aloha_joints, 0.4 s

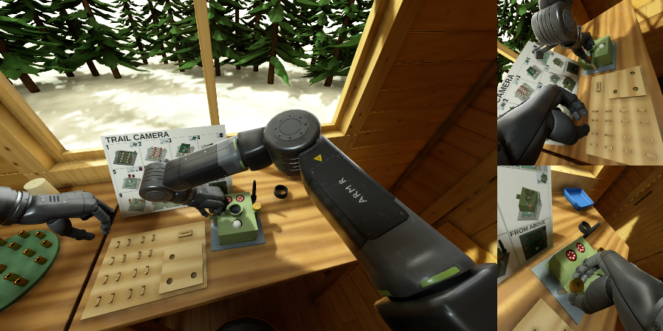R joints 102 -8 -113 79 92 -103 158, 440 22 85, -1 0 -100, 25 -97 0, 25, tips 16 26 125, 25 66 127, 7 66 125, -10 43 56, -22 42 51. L joints 97 83 -90 119 108 -60 -27, 379 290 172, 0 0 -100, -51 86 0, 13, tips 15 -33 125, 24 -61 126, 7 -61 126, -10 -41 66, -22 -39 59. Torso joints 291. Base. Camera 97 -15 562, 74 -17 -65, -22 -98 1
[1.693, 1.445, -1.567, 2.075, 1.893, -1.055, -0.473, 0.13, 0.015, -0.033, 0.125, 0.024, -0.061, 0.126, 0.007, -0.061, 0.126, -0.010, -0.041, 0.066, -0.022, -0.039, 0.059, 1.775, -0.133, -1.968, 1.374, 1.598, -1.801, 2.760, 0.26, 0.016, 0.026, 0.125, 0.025, 0.066, 0.127, 0.007, 0.066, 0.125, -0.010, 0.043, 0.056, -0.022, 0.042, 0.051, 0.291, 0.000, 0.000, 0.000]

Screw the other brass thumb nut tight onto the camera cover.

[1.689, 1.445, -1.570, 2.074, 1.891, -1.051, -0.476, 0.13, 0.015, -0.033, 0.125, 0.024, -0.061, 0.126, 0.007, -0.061, 0.126, -0.010, -0.041, 0.066, -0.021, -0.039, 0.059, 1.730, 0.119, -1.885, 1.817, 1.058, -1.581, 2.144, 0.37, 0.015, 0.022, 0.125, 0.023, 0.073, 0.125, 0.007, 0.072, 0.125, -0.010, 0.040, 0.062, -0.022, 0.040, 0.056, 0.292, 0.000, 0.000, 0.000]
